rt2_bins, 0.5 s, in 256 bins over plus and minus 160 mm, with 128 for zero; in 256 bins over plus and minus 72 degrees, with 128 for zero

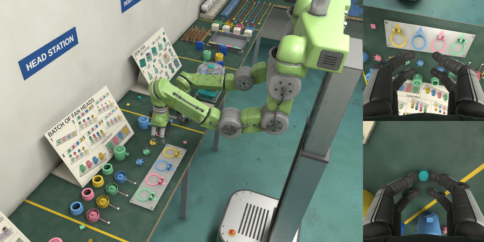R 569 -116 17, 0 0 -100, -71 71 0, 17, tips 19 -16 147, 18 18 147, -18 16 147, -18 -16 147. L 520 279 220, 0 0 -100, -12 99 0, 30, tips 18 23 146, 18 -23 147, -18 -23 147, -18 23 146. Base. Camera 58 1236 1197, 28 -72 -64, -92 -38 3

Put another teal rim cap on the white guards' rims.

0 128 128 128 128 128 128 220 128 126 128 128 131 128 128 122 128 128 134 128 128 128 128 128 128 128 193 128 128 128 128 128 128 128 128 128 128 128 128 128 128 128
